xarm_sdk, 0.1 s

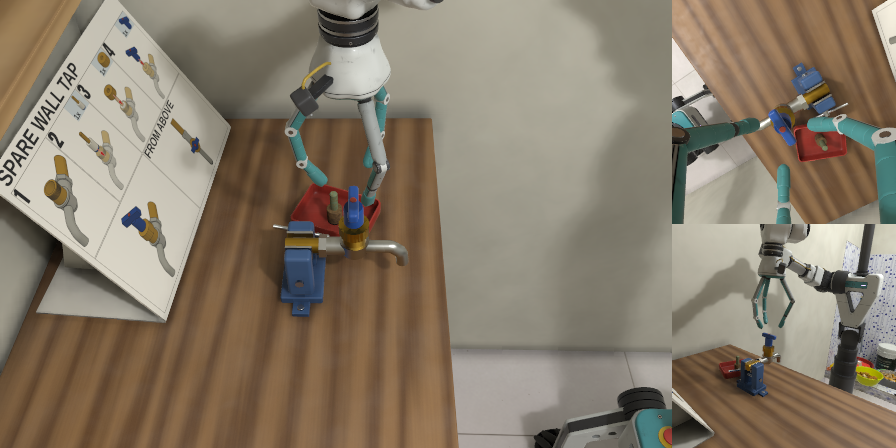R 668 -81 207, 0 0 -100, 49 -87 0, 61, tips 0 -37 199, 32 18 199, -32 18 199. Base. Camera 634 507 777, 6 -67 -74, -100 -5 -4
arm.set_servo_cartesian([667.7, -80.7, 207.3, 179.9, -0.1, 29.4])
arm.set_gripper_position(296)
arm.move_thumb(0.0, -37.3, 199.2)
arm.move_index(32.0, 18.2, 199.2)
arm.move_middle(-31.7, 18.0, 198.9)
base.move(0.0, 0.0, 0.0)

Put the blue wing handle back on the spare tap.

arm.set_servo_cartesian([667.1, -80.4, 238.1, 179.9, 0.0, 29.5])
arm.set_gripper_position(298)
arm.move_thumb(0.0, -38.2, 199.2)
arm.move_index(32.6, 18.1, 199.2)
arm.move_middle(-31.8, 18.0, 198.9)
base.move(0.0, 0.1, 0.0)
